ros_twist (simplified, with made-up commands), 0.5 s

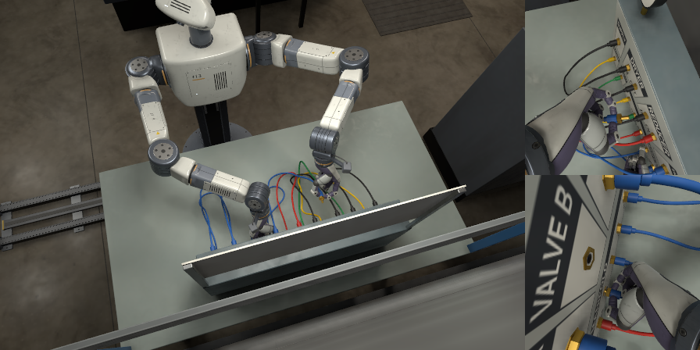R 716 68 52, 55 56 -62, -6 -71 -70, 2, tips 15 35 105, 18 58 110, 6 46 62, -10 44 56, -22 42 51. L 647 236 206, 45 -55 -70, -1 -79 61, 2, tips 16 -33 107, 25 -56 109, 6 -45 63, -11 -44 55, -22 -42 50. Base. Camera 981 -84 1350, -37 13 -92, 28 96 2

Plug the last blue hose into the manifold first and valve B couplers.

right_twist: {linear: {x: 0.008, y: -0.001, z: 0.000}, angular: {x: 0.00, y: -0.01, z: -0.02}}
right_gripper: {position: 0.000}
right_thumb: {thumb_x: 0.000, thumb_y: 0.000, thumb_z: 0.000}
right_index: {index_x: 0.000, index_y: 0.000, index_z: 0.000}
right_middle: {middle_x: 0.000, middle_y: 0.000, middle_z: 0.000}
right_ring: {ring_x: 0.000, ring_y: 0.000, ring_z: 0.000}
right_little: {little_x: 0.000, little_y: 0.000, little_z: 0.000}
left_twist: {linear: {x: 0.000, y: 0.001, z: 0.000}, angular: {x: 0.00, y: 0.00, z: 0.00}}
left_gripper: {position: 0.000}
left_thumb: {thumb_x: 0.003, thumb_y: 0.000, thumb_z: 0.000}
left_index: {index_x: 0.000, index_y: 0.002, index_z: -0.002}
left_middle: {middle_x: 0.000, middle_y: 0.000, middle_z: 0.000}
left_ring: {ring_x: 0.000, ring_y: 0.000, ring_z: 0.000}
left_little: {little_x: 0.000, little_y: 0.000, little_z: 0.000}
cmd_vel: {linear: {x: 0.000, y: 0.000}, angular: {z: 0.000}}
